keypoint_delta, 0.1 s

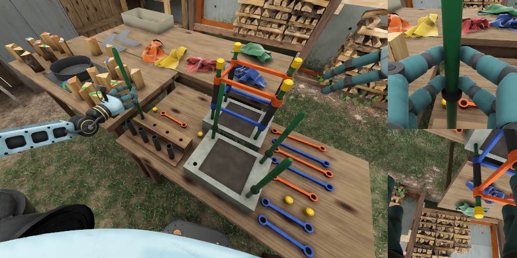R 378 205 282, 17 87 47, -97 7 22, 112, tips 19 -66 131, 19 66 131, -19 66 131, -19 -66 131. L -260 400 497, 45 10 89, 89 0 -45, 9, tips 18 12 131, 19 -13 131, -19 -14 131, -19 13 130. Base. Camera 631, 0 80 60, 100 0 0

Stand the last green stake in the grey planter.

R500500500t500500500i500500500r500500500 L524472484514499488532499484t500489496i500516493m500517493r500486494 B500500500
